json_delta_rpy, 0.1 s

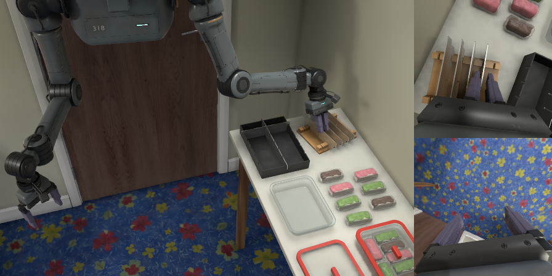R 441 -296 150, 7 11 -99, 73 -68 -2, 94. L 100 708 72, 41 17 -90, 38 -92 0, 16. Base. Camera 1463 115 1429, -71 7 -70, 11 99 -1

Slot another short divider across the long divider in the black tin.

{"left": {"position": {"x": 1.7, "y": 0.2, "z": -4.5}}}
